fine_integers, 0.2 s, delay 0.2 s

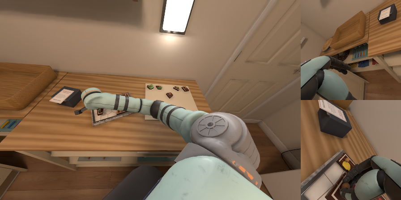R 565 -106 83, -1 -1 -100, 97 -26 0, 8, tips 13 28 104, 19 48 105, 6 48 104. L 375 418 302, 0 0 -100, -100 0 0, 81, tips 13 10 103, 18 -89 104, 3 -90 105. Base. Head -42 42. Camera 125 -54 578, 46 -50 -73, -67 -74 9
56461,-10606,8252,24913,19111,-132,777,1283,2777,10394,1943,4804,10508,586,4825,10441,37505,41816,30171,22195,-22208,-14,8060,1269,1036,10330,1783,-8905,10425,347,-8954,10525,0,0,0,-7373,7266

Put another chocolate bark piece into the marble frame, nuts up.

56823,-8167,6951,24671,19441,-20,0,1391,3536,10149,1864,4394,10374,538,4434,10258,37494,41787,30191,22203,-22221,-12,8060,1269,1036,10330,1783,-8905,10425,347,-8954,10525,8,16,5,-7361,7267
